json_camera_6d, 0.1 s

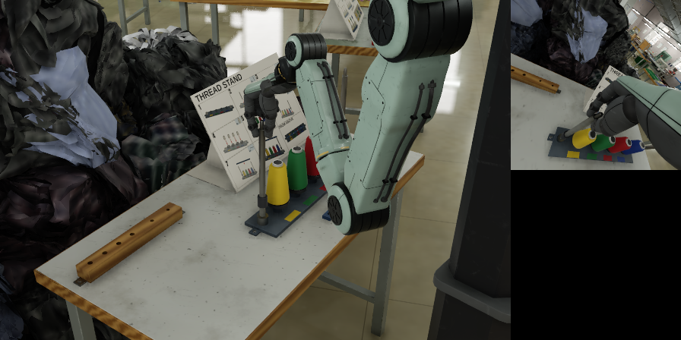R 16 -95 1437, 1 85 52, -61 -41 68, 0, tips 11 44 149, 32 64 150, 8 54 84, -14 50 75. Camera 1695, -1 -86 -51
{"arm": {"position": [0.016, -0.095, 1.437], "rotation": [-0.795, 0.320, -0.515, -0.607, -0.409, 0.681], "gripper": 0.000, "thumb": [0.011, 0.044, 0.149], "index": [0.032, 0.064, 0.150], "middle": [0.008, 0.054, 0.084], "ring": [-0.014, 0.050, 0.075]}}

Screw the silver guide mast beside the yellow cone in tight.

{"arm": {"position": [0.016, -0.094, 1.437], "rotation": [-0.795, 0.320, -0.515, -0.606, -0.409, 0.682], "gripper": 0.000, "thumb": [0.023, 0.053, 0.146], "index": [0.027, 0.055, 0.145], "middle": [0.008, 0.054, 0.083], "ring": [-0.014, 0.050, 0.074]}}
